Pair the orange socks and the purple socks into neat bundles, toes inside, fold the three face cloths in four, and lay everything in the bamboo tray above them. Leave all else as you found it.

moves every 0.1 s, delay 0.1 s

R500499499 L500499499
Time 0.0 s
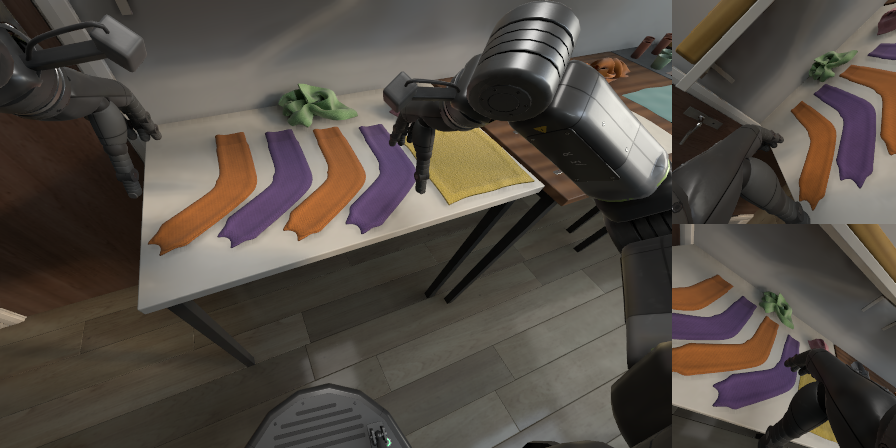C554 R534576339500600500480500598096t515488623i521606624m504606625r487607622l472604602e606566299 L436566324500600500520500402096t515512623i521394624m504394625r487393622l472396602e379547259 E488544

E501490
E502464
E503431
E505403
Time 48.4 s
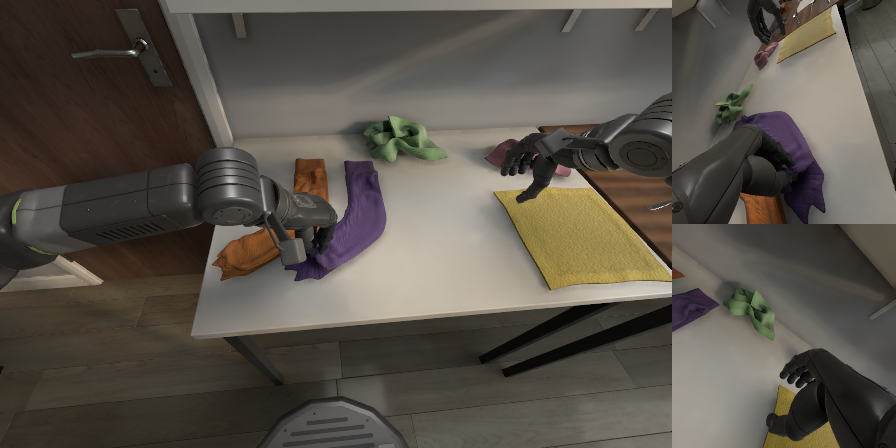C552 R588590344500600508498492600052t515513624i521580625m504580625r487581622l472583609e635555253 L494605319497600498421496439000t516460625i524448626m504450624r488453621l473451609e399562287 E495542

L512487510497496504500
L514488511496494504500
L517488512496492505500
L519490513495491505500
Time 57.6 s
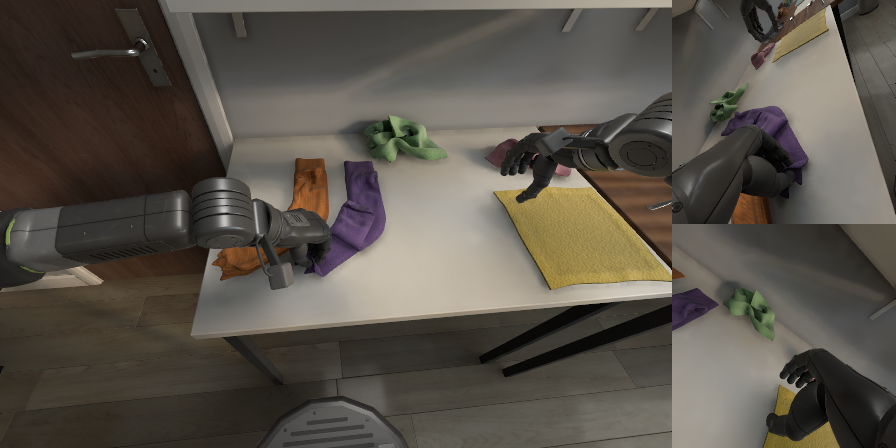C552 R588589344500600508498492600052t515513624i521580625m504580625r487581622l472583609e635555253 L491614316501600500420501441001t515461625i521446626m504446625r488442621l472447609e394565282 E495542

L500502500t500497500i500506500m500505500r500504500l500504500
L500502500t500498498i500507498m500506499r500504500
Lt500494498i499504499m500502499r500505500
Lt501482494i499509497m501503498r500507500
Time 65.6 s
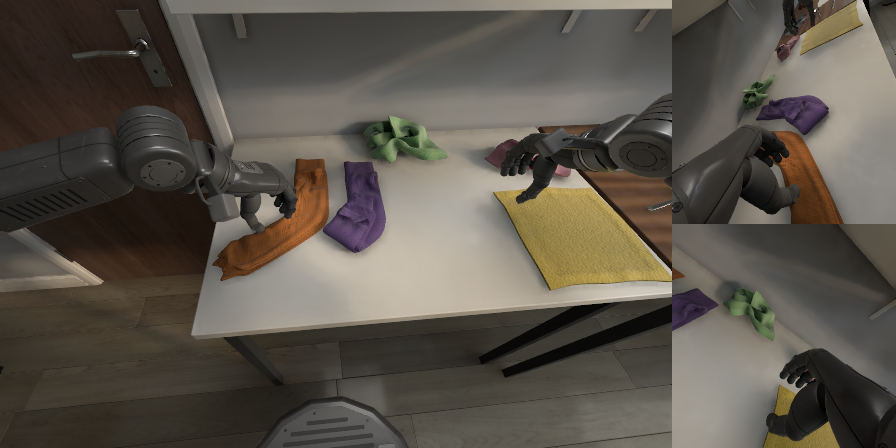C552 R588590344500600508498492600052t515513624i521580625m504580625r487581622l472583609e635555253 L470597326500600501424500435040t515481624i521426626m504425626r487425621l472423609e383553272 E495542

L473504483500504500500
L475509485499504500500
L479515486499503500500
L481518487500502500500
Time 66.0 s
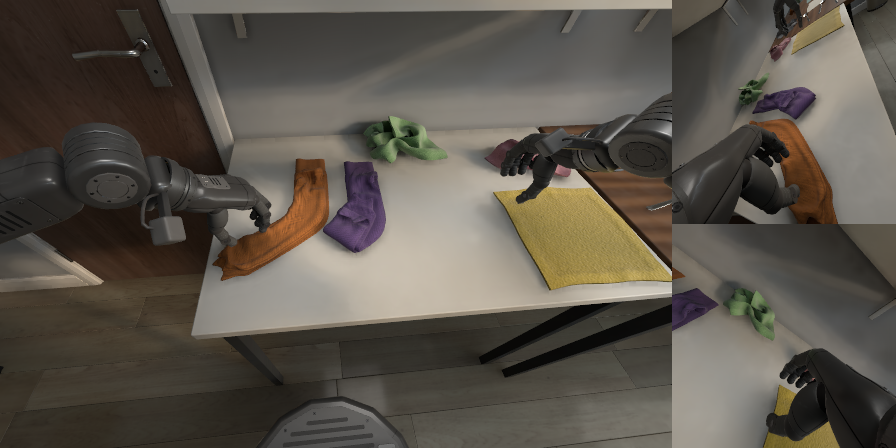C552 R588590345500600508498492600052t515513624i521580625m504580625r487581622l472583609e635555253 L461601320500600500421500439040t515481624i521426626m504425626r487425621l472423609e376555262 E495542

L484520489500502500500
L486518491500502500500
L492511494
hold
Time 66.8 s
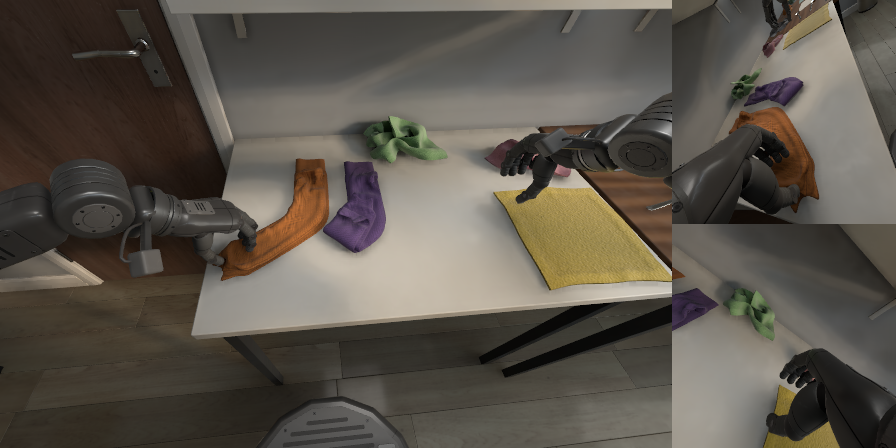C552 R588590345500600508498492600052t515513624i521580625m504580625r487581622l472583609e635555253 L455608316500600500420500441040t515481624i521426626m504425626r487425621l472423609e372558256 E495542

L503509499502500498500
L504514498
L503514498502501498500
L502511499
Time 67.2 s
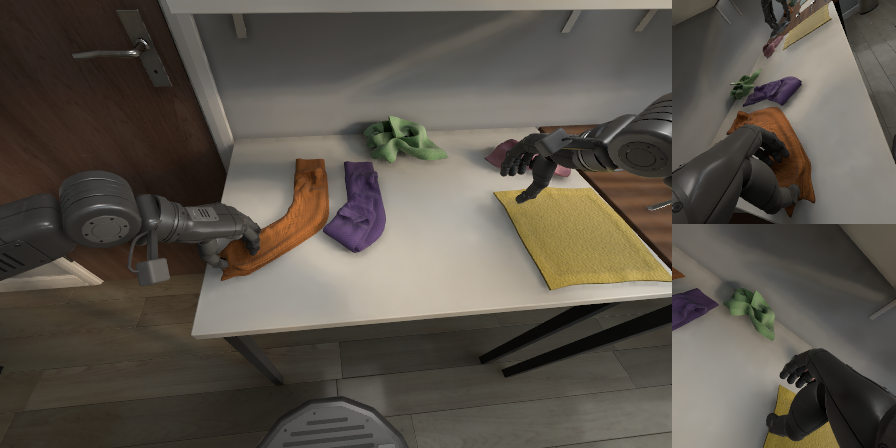C552 R588590345500600508498492600052t515513624i521580625m504580625r487581622l472583609e635555253 L457612316502600502419503441040t515481624i521426626m504425626r487425621l472423609e372560256 E495542

L501509499
L500507499
hold
L499505499
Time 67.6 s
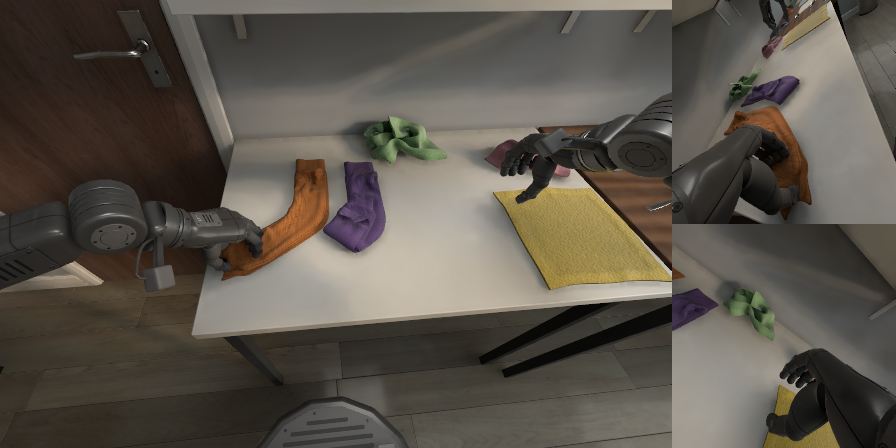C552 R588590345500600508498492600052t515513624i521580625m504580625r487581622l472583609e635555254 L457614317503600503419504441041t514481624i521426625m504426625r487425621l472423609e372561256 E495542

L499504499
L499503499t501499501
L499502499
hold
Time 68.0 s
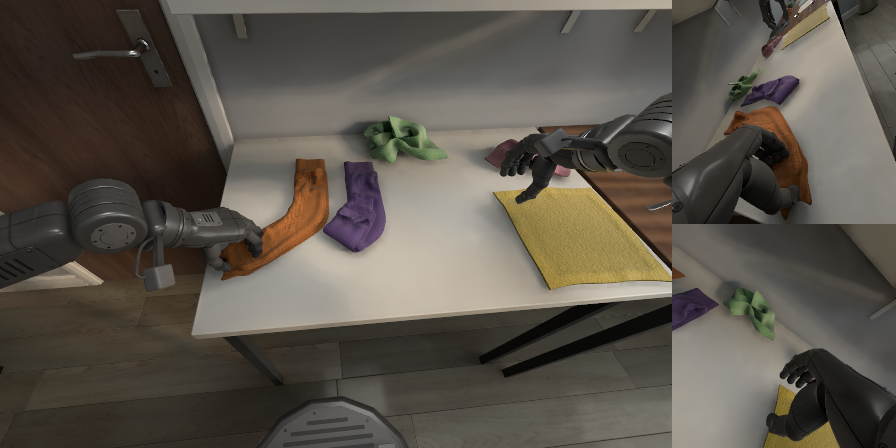C552 R588590345500600508498492600052t515513624i521580625m504580625r487581622l472583609e635555253 L457614316503600503419504441040t514481625i521426625m504426625r487425621l472423609e372561256 E495542

Lt501499500
hold
Lt502499500
hold
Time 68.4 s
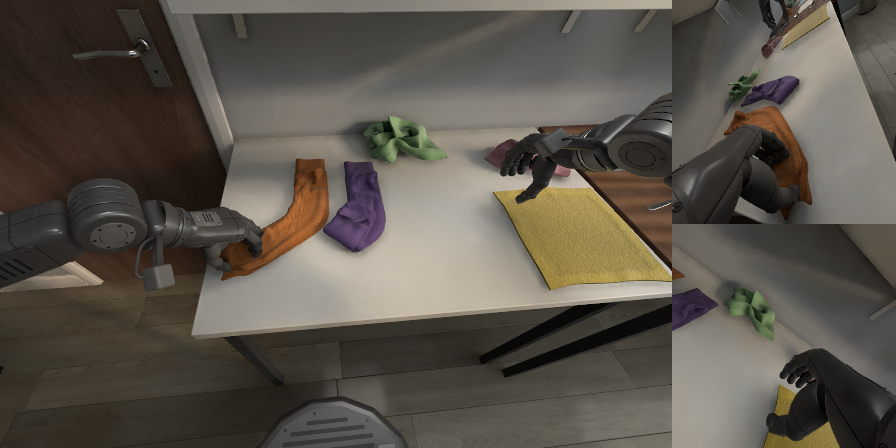C552 R588590345500600508498492600052t515513624i521580625m504580625r487581622l472583609e635555253 L457614316503600503419504441040t515481625i521426625m504426625r487425621l472423609e372561256 E495542

Lt501496500i500503500m500503500r500502500l500504500
L500502499t500494500i500505500m500505500r500505500l500506500
L501502500i500505500m500505500
L502502501t500495500i500506500m500505500r500505500l500505500
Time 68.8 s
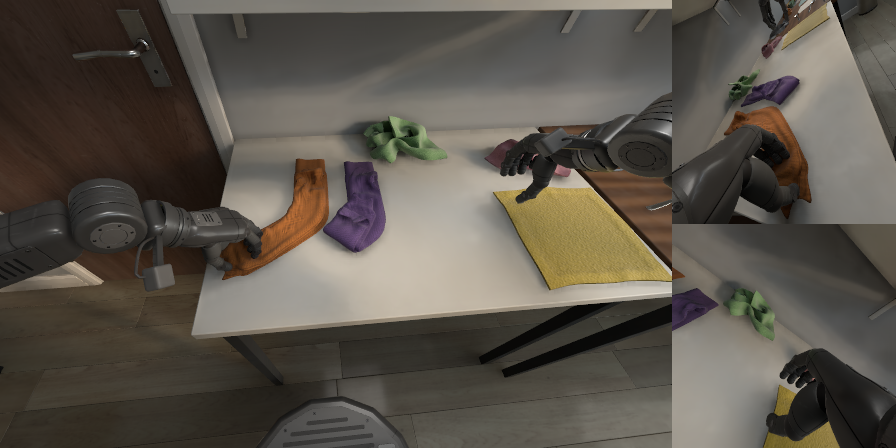C552 R588590345500600508498492600052t515513624i521580625m504580625r487581622l472583609e635555253 L457614316503600503419504441033t515477625i521430626m504430625r488430621l472428609e373561256 E495542

L502502501t500495500i500506500m500505500r500505500l500505500
L502502501t500495500i500506500m500505500l501505500
L501502501t501495500i500506500m500505500r500505500l501505500
L501502501t501494500i500506500m500505500r500504500l500505500
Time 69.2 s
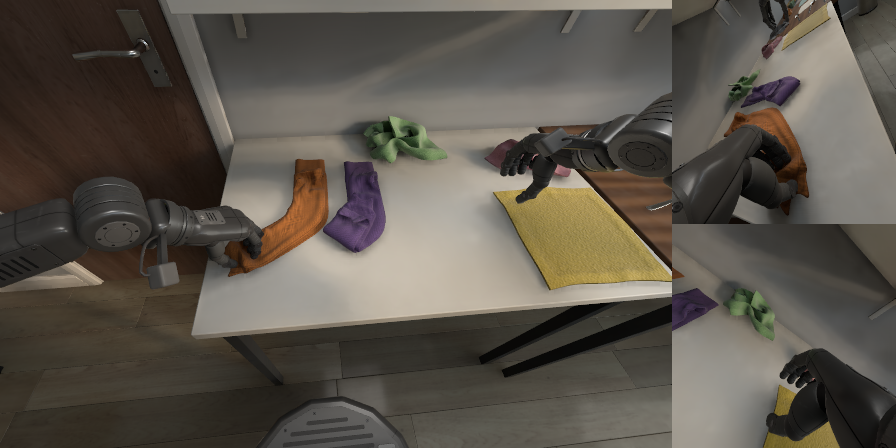C552 R588590345500600508498492600052t515513624i521580625m504580625r487581622l472583609e635555253 L458614317503600503419504441022t514473625i521436626m504436625r488435621l473434609e373561258 E495542

L501502500t501494500i500506500m500505500r500505500l500505500
L501502500t500494500i500507500m500505500r500505500l500505500
L502502500t500494500i500507500m500505500r500505500l500505500
L502502501t500494500i500507500m500505500r500505500l500505500
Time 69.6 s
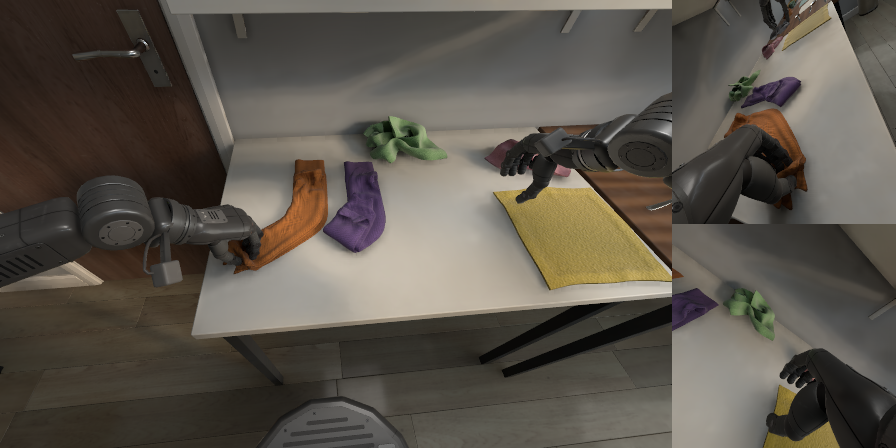C552 R588590345500600508498492600052t515513624i521580625m504580625r487581622l472583609e635555253 L459614318503600503419504441009t515467625i521443626m504442625r488441621l472441609e374561258 E495542

Lt500494500i500508499m500505500r500505500l500505500
L501503500t501493499i500508498m500505500r500505500l500505500
L501503500t501495499m500506500r500505500l500505500
L501502500t501496499i500504499m500506500r500505500l500505500
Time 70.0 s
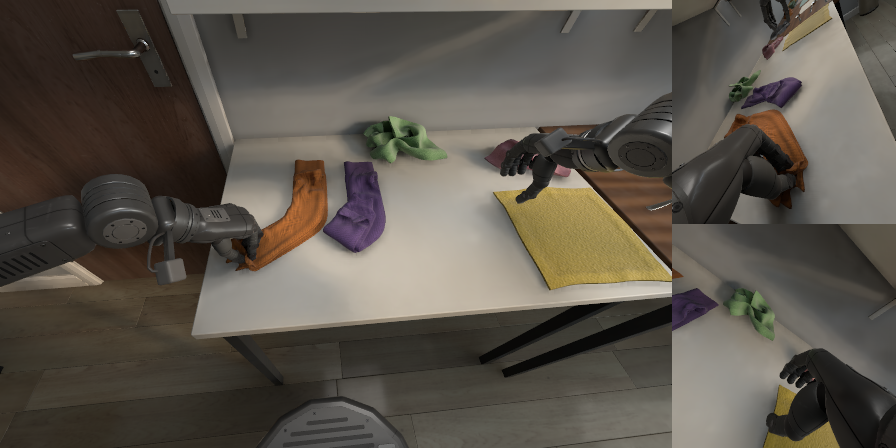C552 R588590345500600508498492600052t515513624i521580625m504580625r487581622l472583609e635555253 L460613319503600503419504441003t514466626i521449626m504447626r487447622l472447609e374562260 E495542

Lm500506499r500505500
Lt502483495i499508497m500503498r500504500
Lt503471489i498514494m501505496
Lt505462484i497518492m501508495
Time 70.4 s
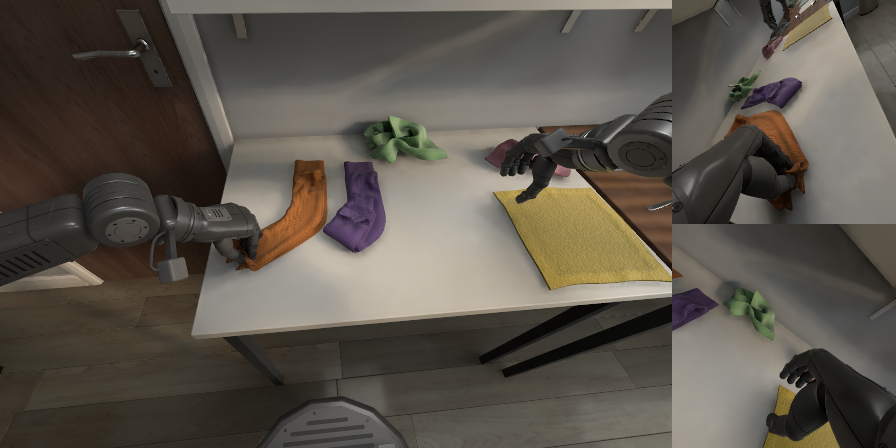C552 R588590345500600508498492600052t515513624i521580625m504580625r487581622l472583609e635555253 L460613319503600503419504441002t514466626i522450625m504449626r487452622l472450609e374562260 E495542

hold
hold
Li496518492
hold
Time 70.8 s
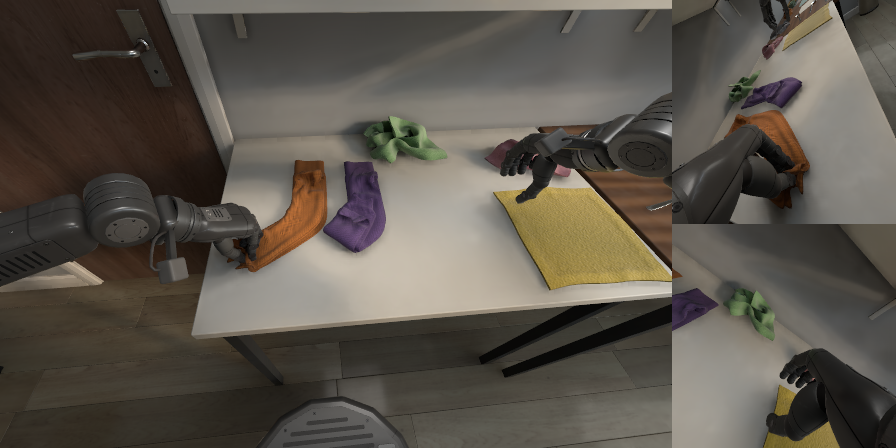C552 R588590345500600508498492600052t515513624i521580625m504580625r487581622l472583609e635555253 L460613319503600503419504441000t515465626i523450626m504449626r487453622l472450609e374562260 E495542

hold
Li496519491
hold
L499501500t504464484
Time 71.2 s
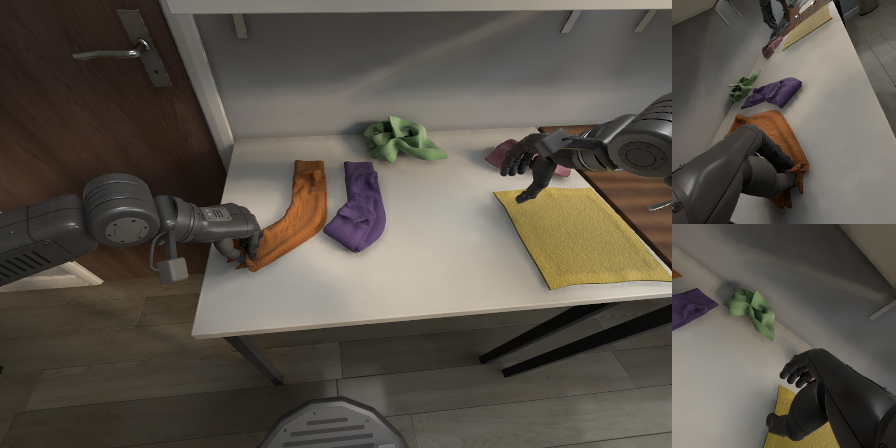C552 R588590345500600508498492600052t515513624i521580625m504580625r487581622l472583609e635555253 L460613319503600503419504441000t515464626i523449626m504448626r487453622l472450609e374562260 E495542

L500496502499499500500m501510495
L501491505498499501500
L502486507498499502500
L503484508498499503500
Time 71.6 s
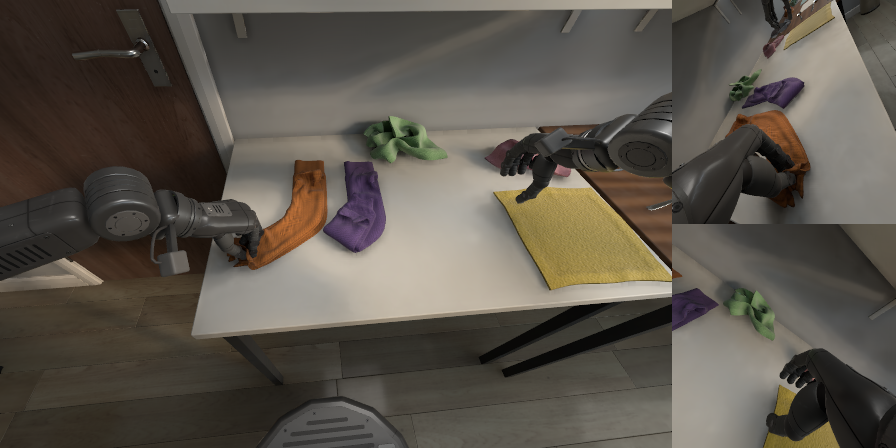C552 R588590345500600508498492600052t515513624i521580625m504580625r487581622l472583609e635555253 L461611320502600501420502440000t515464626i523449626m506448626r487453622l472450609e376560262 E495542

L505483509498498503500
L506484510497498503500
L507485511497497504500
L509486512496496505500
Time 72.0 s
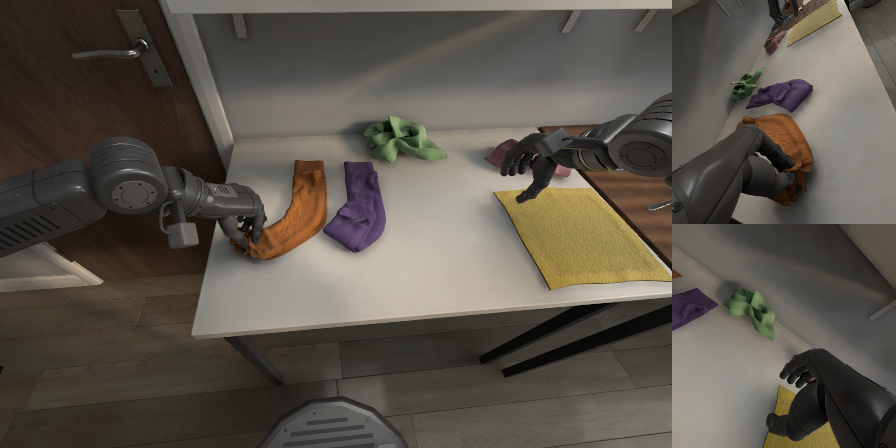C552 R588590345500600508498492600052t515513624i521580625m504580625r487581622l472583609e635555253 L463605324497600497422496438000t515464626i523449626m506448626r487453622l472450609e380558268 E495542

L513486513496494505500
L516486513495493505500
L519488514495491506500
L519490514495490506500
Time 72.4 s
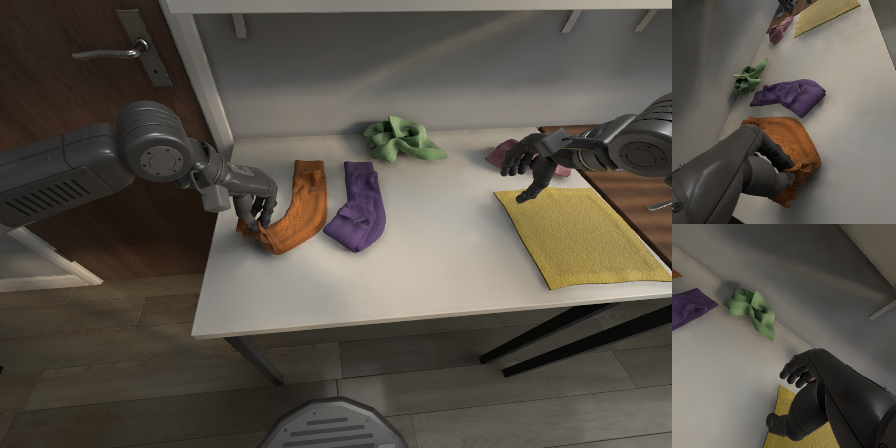C552 R588590344500600508498492600052t515513624i521580625m504580625r487581622l472583609e635555253 L468600329490599490428486432000t515464626i523449626m506448626r487453622l472450609e388554278 E495542

L518494515495490506500
L515498517494490506500e529489523
L513502518493491506500
L511504518493491506500
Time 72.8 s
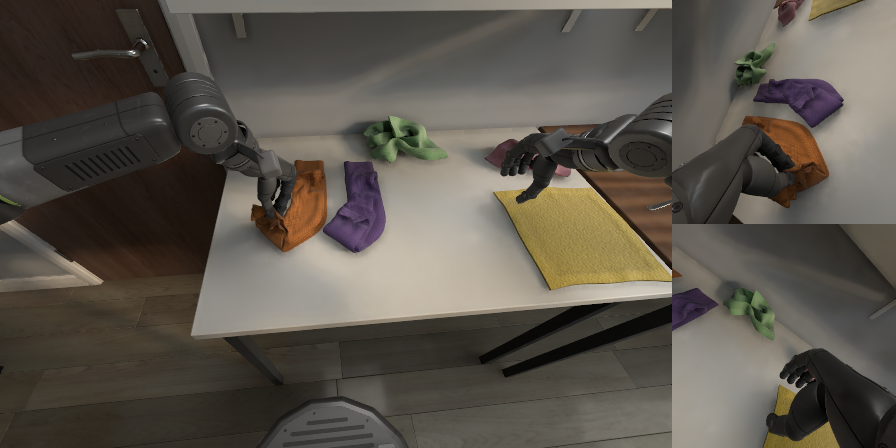C552 R588590344500600508498492600052t515513624i521580625m504580625r487581622l472583609e635555253 L475599336484597480440474425000t514463625i523449626m506448626r487453622l472450609e399550287 E495542

L510506518494492505500
L509507517494493505500
L508508515494494504500
L507509513495496504500
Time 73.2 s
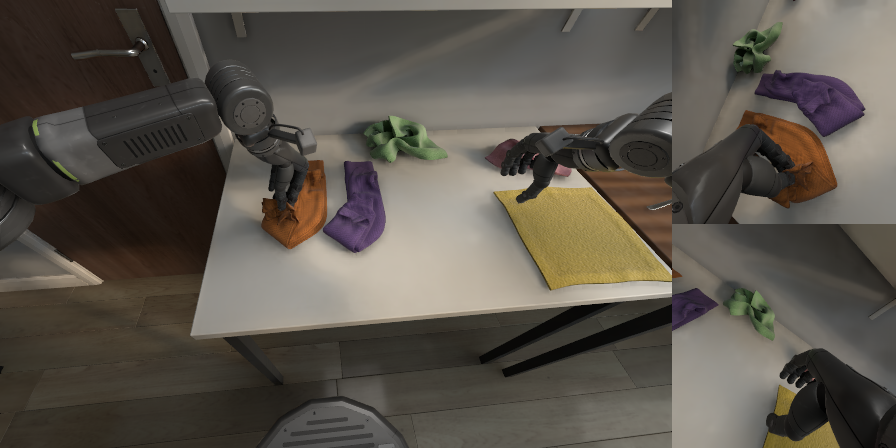C552 R588590344500600508498492600052t515513624i521580625m504580625r487581622l472583609e635555253 L479602342480593469449463422000t514463625i523449626m506448626r487453622l472450609e411549293 E495542

L506511511495497503500
L505512509496497503500
L504512507496498503500
L503510505497499502500
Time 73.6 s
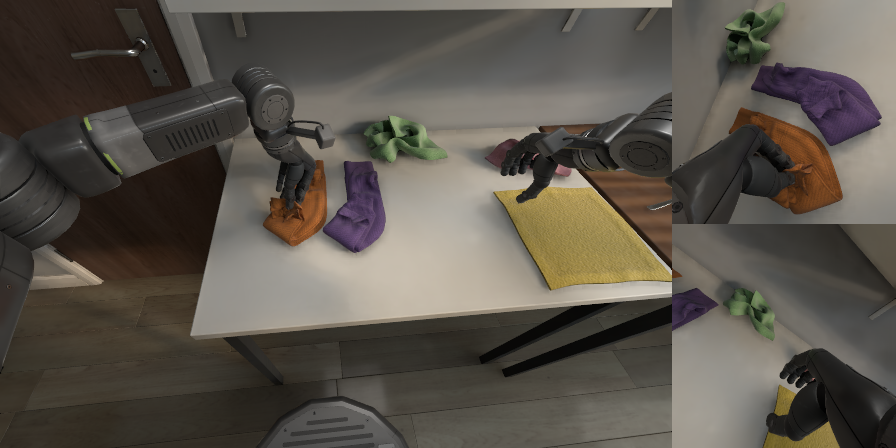C552 R588590344500600508498492600052t515513624i521580625m504580625r487581622l472583609e635555253 L481607346478590462454456423000t514463625i523449626m506448626r487453622l472450609e418551296 E495542

L501506503
hold
L499499499
hold
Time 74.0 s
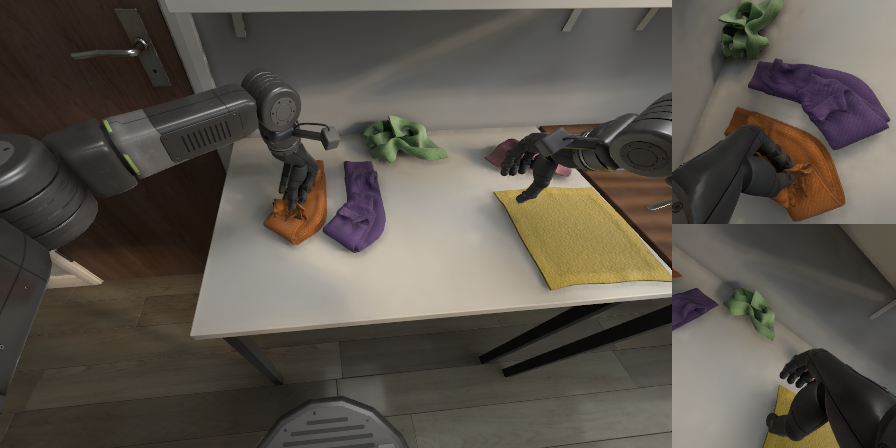C552 R587589344500600508498492600052t515513624i521580625m504580625r487581622l472583609e635555253 L481608347477589461455454423000t514463625i523449626m506448626r487453622l472450609e420552297 E495542

Ll500501500
L500499500503500499500t504471487i497515493m499507495r500498500l500498500
L502499500506500496500t502488495i498501499m498498498r500490501l499492501
L503499500509501495500t501504499i499489500m499490500r500486501l499484501
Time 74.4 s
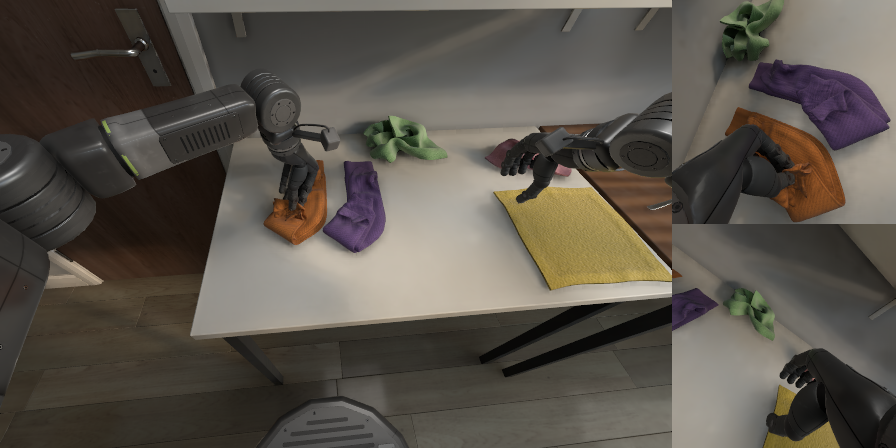C552 R588590344500600508498492600052t515513624i521580625m504580625r487581622l472583609e634555252 L482608347479591464454458422000t514462625i521447626m504446626r487450622l472448609e419552297 E495542

L503499501509501494500t501510499i500487500m500489499r500483501l500484500
L503500502510500494500t501512500i500484500m500489500r500490499l501490499
L503500503510499494500t501508500i500493499m500495500l501495499e488501495
L504499503510500494500t500502500i500499499
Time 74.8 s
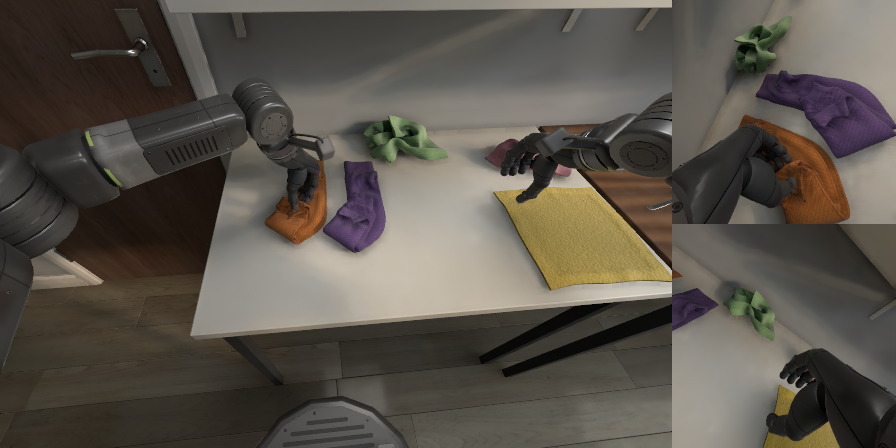C552 R588590344500600508498492600052t515513624i521580625m504580625r487581622l472583609e635555253 L484609349486596476451472417025t515472624i521432626m504434625r487434622l472433609e413554295 E495542

L503498504509500495500
L503500504510499494500
L503500505511498494500i500501500
L503500506512498493500
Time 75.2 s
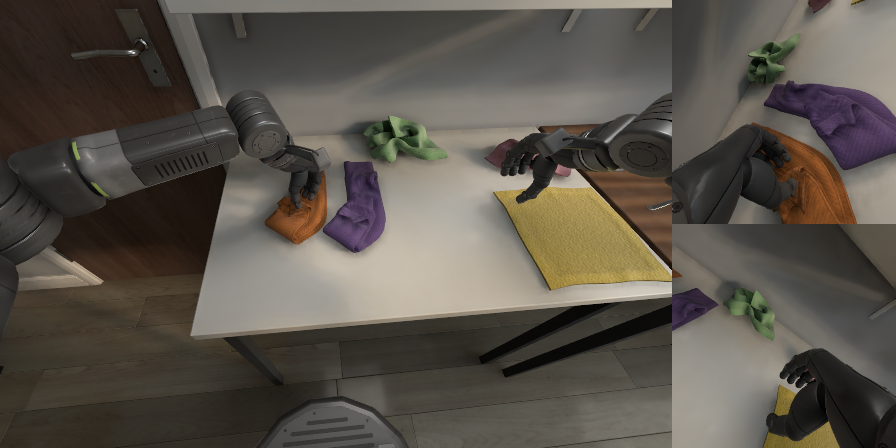C552 R588590344500600508498492600052t515513624i521580625m504580625r487581622l472583609e635555253 L486609351493599490450488414023t515472624i521434625m504434626r487434621l472432609e409555293 E495542

L503499508512498493500
L503500509511498493500
L503499509510497494500
L502500509509497495500
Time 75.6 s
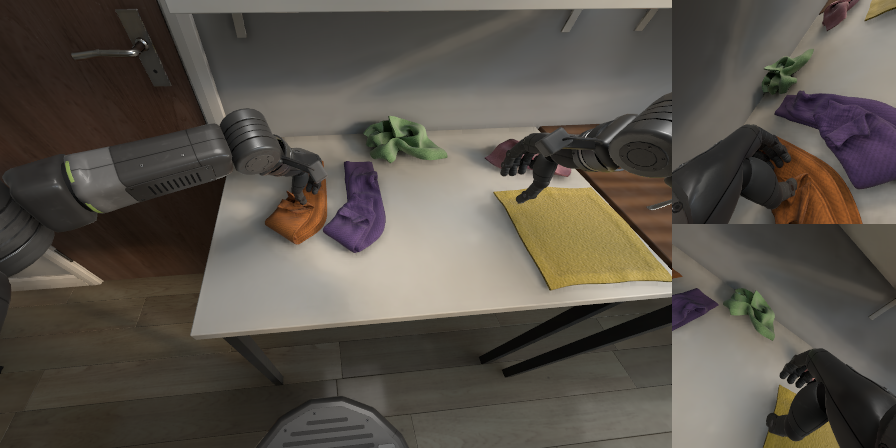C552 R588590344500600508498492600052t515513624i521580625m504580625r487581622l472583609e635555253 L487609356502600504453505412023t515472624i521435625m504434626r487434621l472432609e406559291 E495542

L502499510508497496500
L501498510505495497500
L501495510503494499500
L500488510502492500500
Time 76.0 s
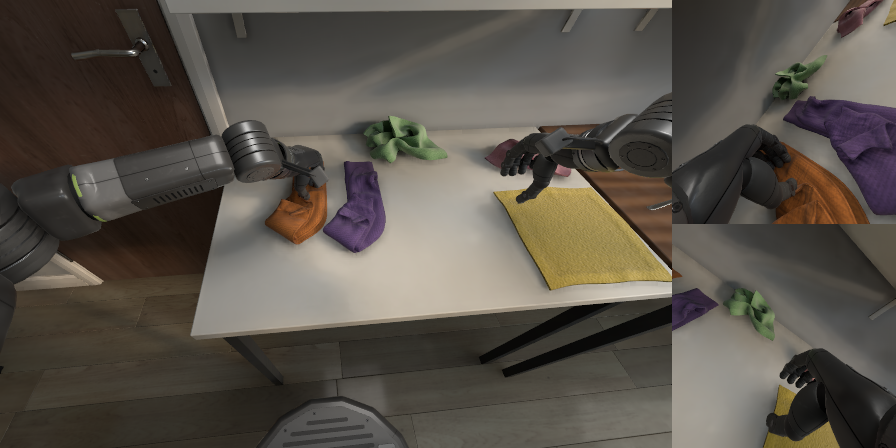C552 R588590344500600508498492600052t515513624i521580625m504580625r487581622l472583609e635555253 L488609360506599512458513410023t515472624i521435625m504434626r487434621l472432609e407561291 E495542

L500481509501490500500e510489506
L499482506500491500500
L499490502500495500500
hold
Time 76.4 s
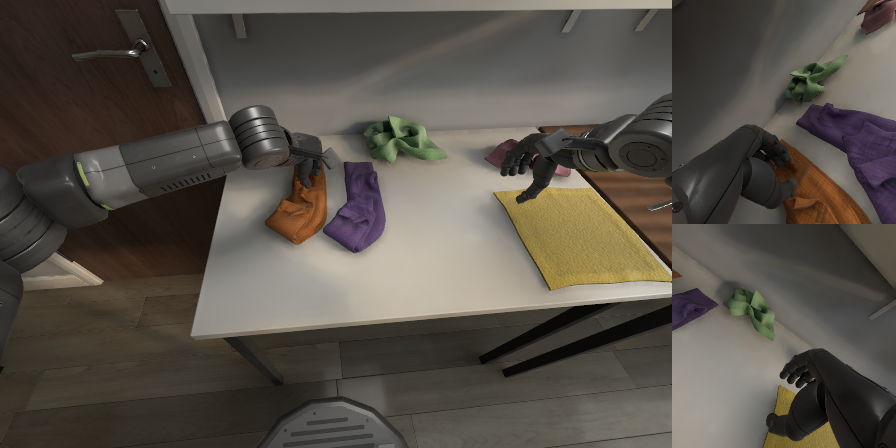C552 R588590344500600508498492600052t515513624i521580625m504580625r487581622l472583609e634555253 L488604363504599513468514406023t515472624i521435625m504434626r487434621l472432609e410558293 E495542

hold
L499499499
Lm500502500r500501500l500501500
L498498495499501500500t500496500i500504500m500505500r500505500l500505500
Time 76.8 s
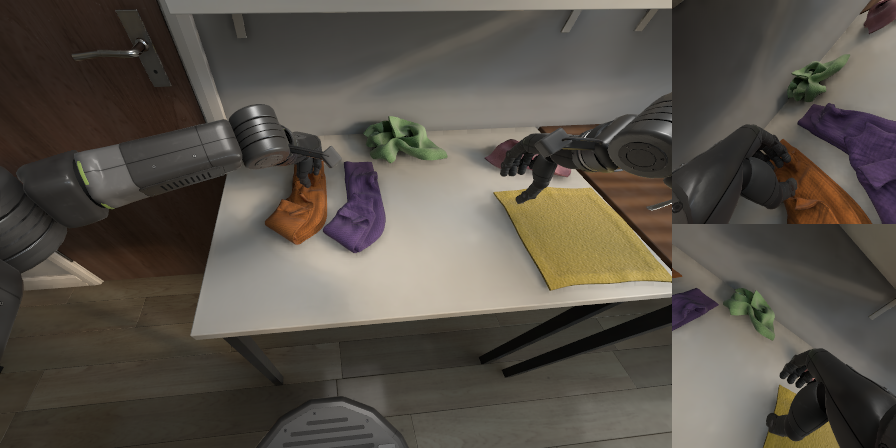C552 R588590344500600508498492600052t515513624i521580625m504580625r487581622l472583609e635555253 L488604363504599513468514406023t515472624i521435625m504435626r487434621l472432609e410558293 E495542

L495496489498502500500
L492495484497504501500t500496500i500504500
L490495481496505502500t501497499m500502499
L490496479495505502500t500501500i500500501m500501500
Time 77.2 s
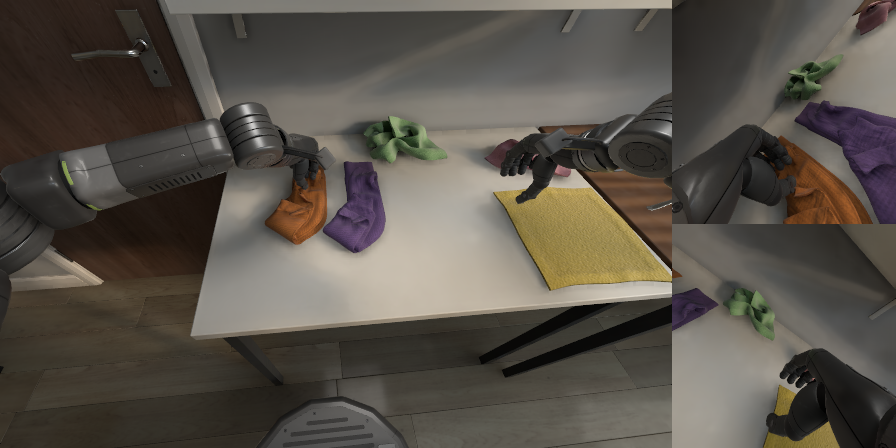C552 R588590344500600508498492600052t515513624i521580625m504580625r487581622l472583609e635555253 L486603358503599510464510407014t515468624i521439625m504439625r487439621l472437609e406557291 E495542

L489496477494506502500t500499500i500501500m500501500
L488497476493506502500t501492498i500504498m500502499
L487497476493506503500t500499501i500501500m500499500
L487498476493507504500t500501501m500499500
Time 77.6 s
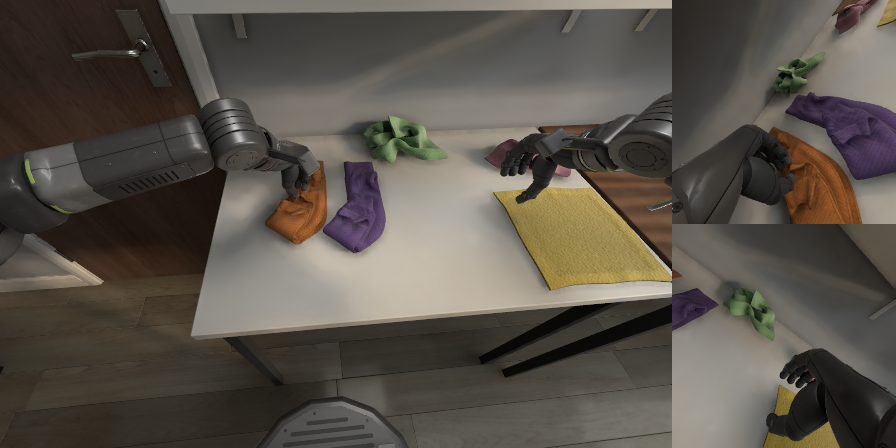C552 R588590344500600508498492600052t515513624i521580625m504580625r487581622l472583609e635555253 L482602349501600501457501410007t516463623i521442624m504441625r487439621l472437609e401555288 E495542

L486499476492507504500i500498501e489492493
L485502476492507504500e489493493
L484506476491507505500
L487510480492506505500
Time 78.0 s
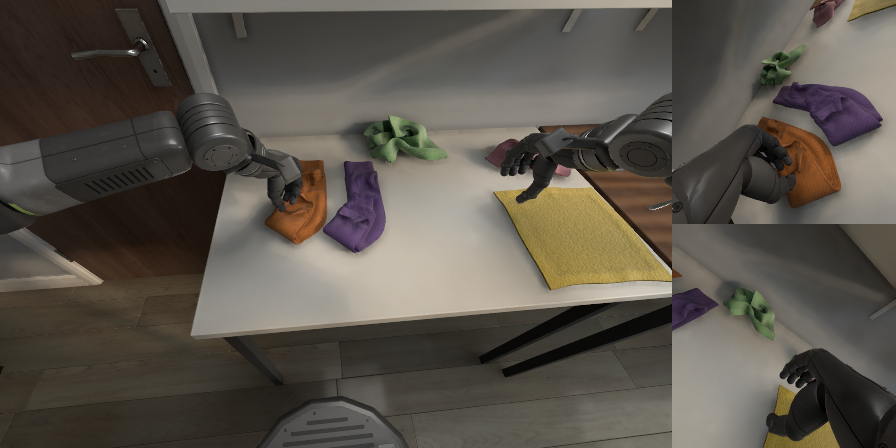C552 R588589344500600508498492600052t515513624i521580625m504580625r487581622l472583609e635555253 L476603339494599491449489415012t515467625i521440625m504439625r487439621l472437609e396552285 E495542

L490512486494505503500
L495514493
L499515499
L501511502
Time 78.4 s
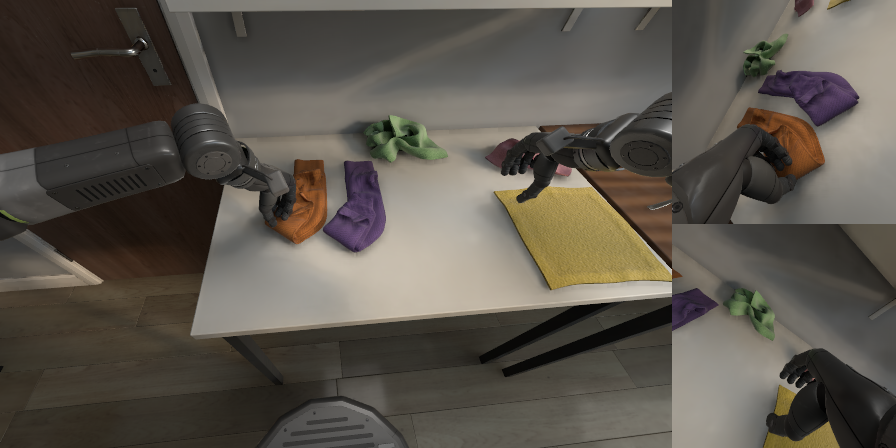C552 R588589344500600508498492600052t515513624i521580625m504580625r487581622l472583609e635555253 L474608336491599486445483418012t515467625i521440625m504439625r487439621l472437609e395554284 E495542

hold
hold
hold
hold
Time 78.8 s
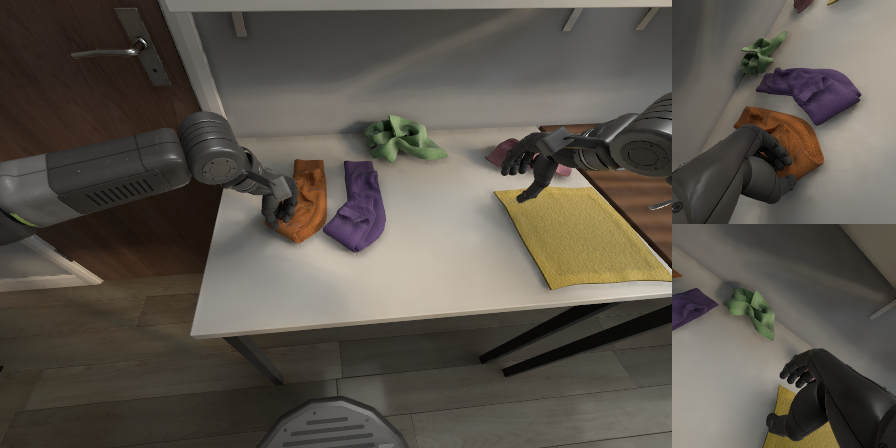C552 R588589344500600508498492600052t515513624i521580625m504580625r487581622l472583609e635555253 L474609336491599486445483418012t515467625i521440625m504439625r487439621l472437609e396555284 E495542

hold
L502499502500500501500
L504499505
L506499507
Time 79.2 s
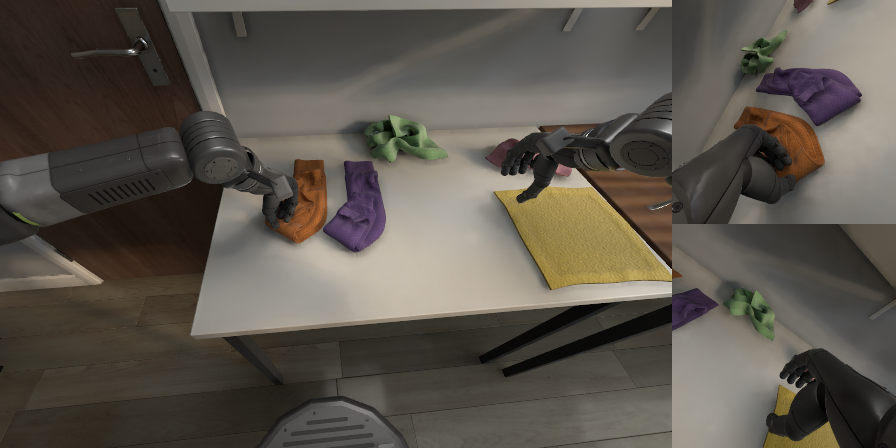C552 R588589344500600508498492600052t515513624i521580625m504580625r487581622l472583609e635555253 L475609337490598485445482418012t515467625i521440625m504439625r487439621l472437609e397555285 E495542

L506499508
L507499509
L507499511
L508499511
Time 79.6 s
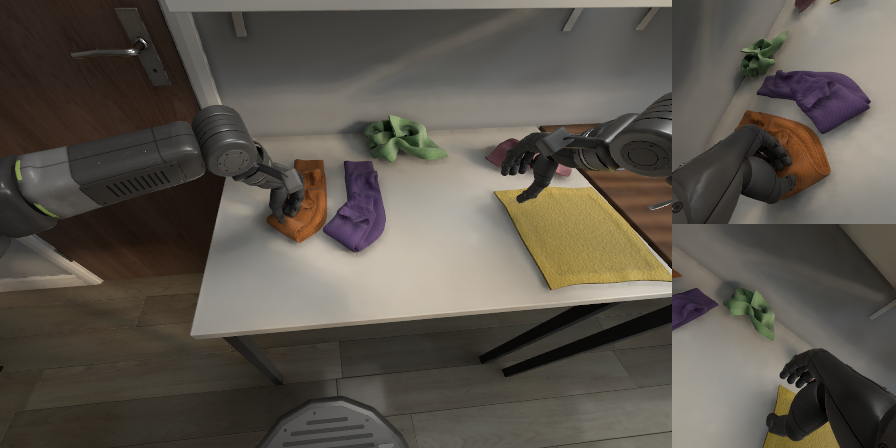C552 R588589344500600508498492600052t515513624i521580625m504580625r487581622l472583609e635555253 L478610341490598485445482418012t515467625i521440625m504439625r487439621l472437609e401555288 E495542

L508499512
L509499513
L509499515
L510499516501500499500
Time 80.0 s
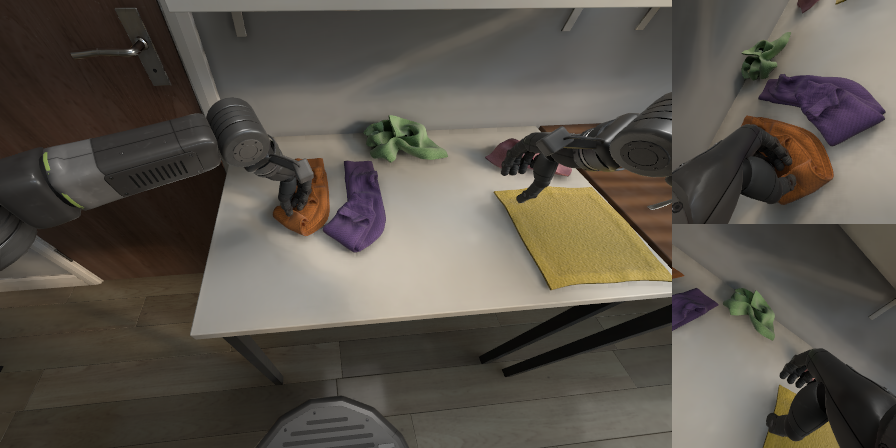C552 R588589344500600508498492600052t515513624i521580625m504580625r487581622l472583609e635555253 L481610346490598485445482418012t515467625i521440625m504439625r487439621l472437609e406556291 E495542

L510499516502500499500e515498507
L509499514
L509498511502500499500
L507499507502500499500
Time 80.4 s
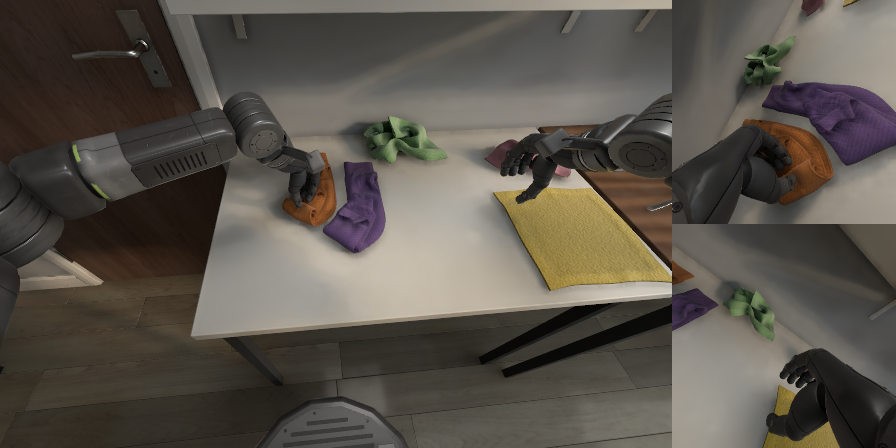C552 R588590344500600508498492600052t515513624i521580625m504580625r487581622l472583609e635555253 L485610353491599487445484418012t515467625i521440625m504439625r487439621l472437609e411556294 E495542

L507498504502500499500
L505494502502500499500
L505490500502500498500
L504486500503500498500
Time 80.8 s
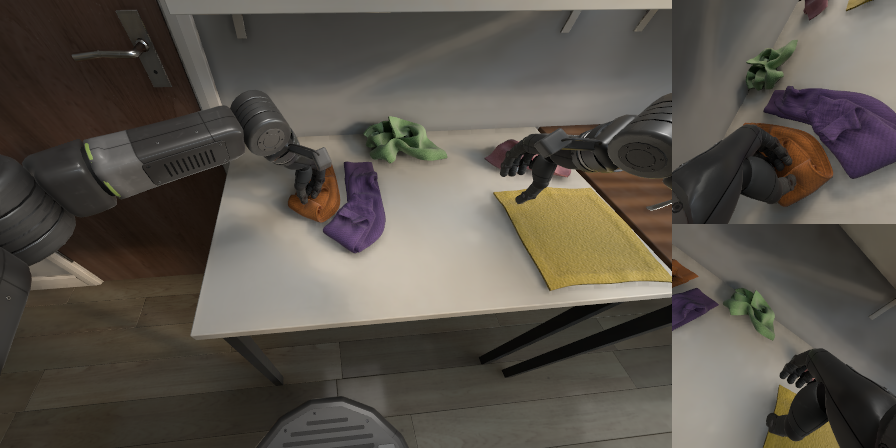C552 R588590344500600508498492600052t515513624i521580625m504580625r487581622l472583609e635555253 L488609354492599489445487418012t515467625i521440625m504439625r487439621l472437609e413556294 E495542

L504485499
L503485499502500499500
L502487498502500499500
L501491499
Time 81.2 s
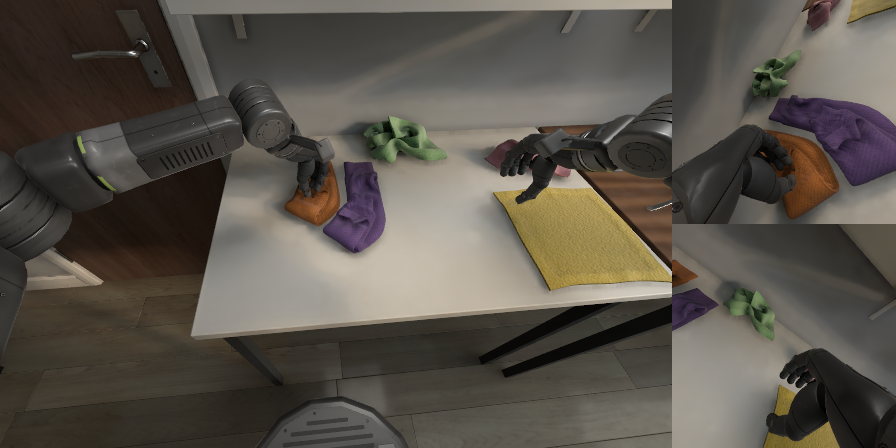C552 R588590344500600508498492600052t515513624i521580625m504580625r487581622l472583609e635555253 L489603354494600492445490417012t515467625i521440625m504439625r487439621l472437609e412554294 E495542

hold
hold
L499499499
hold
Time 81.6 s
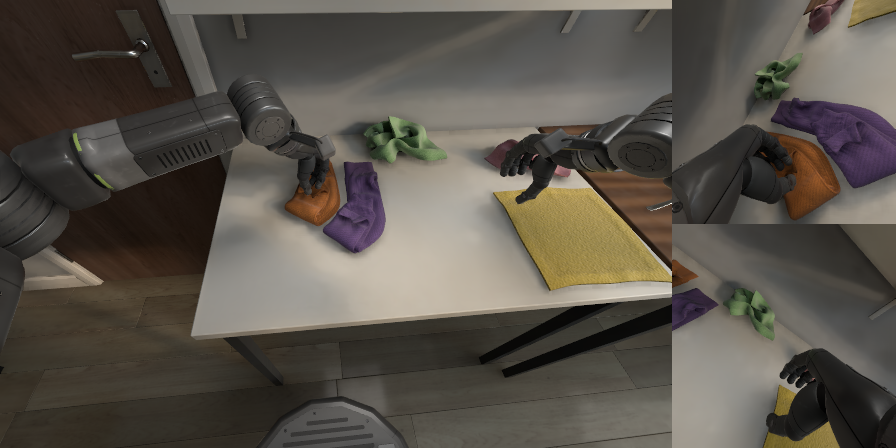C552 R588590344500600508498492600052t515513624i521580625m504580625r487581622l472583609e635555253 L490603354494600493445491417012t515467625i521440625m504439625r487439621l472437609e412553294 E495542

L499499501501499499500t500505500i500495500m500495500r500495500l500495500
L499498507502496498500t500511500i500489500m500489500r500491500l500490500
L498498512504493497500t500511500i500489500m500489500r500490500l500490500
L498498515505491497500r500492500l500493500
